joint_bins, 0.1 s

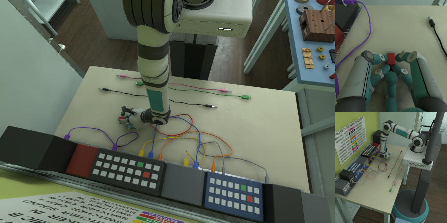R joints 8 72 103 85 -54 137, 485 -264 13, 1 -82 -58, -60 46 -66, 24, tips 0 -28 146, 27 -9 147, 7 9 145, 12 -17 92, -10 -4 145. Torso joints 856. Base. Camera 707 60 735, -39 -15 -91, -22 97 -7

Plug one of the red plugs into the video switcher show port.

128 129 127 128 128 128 44 128 128 128 128 128 128 129 129 128 128 128 128 127 128 128 128 128 128 128
